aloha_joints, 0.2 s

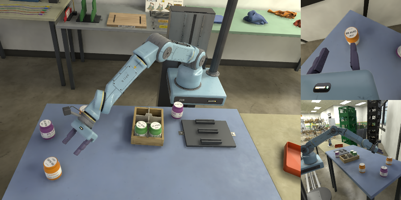R joints 39 58 -8 64 141 4 43, 666 -563 126, 62 -61 -49, -69 -72 1, 60. Torso joints 508. Camera 1249 -327 803, -78 7 -63, 3 100 7
[0.678, 1.004, -0.134, 1.120, 2.458, 0.061, 0.748, 0.83, 0.508]

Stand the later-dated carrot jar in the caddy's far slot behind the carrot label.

[0.722, 1.132, -0.063, 0.865, 2.479, -0.103, 0.797, 0.83, 0.508]
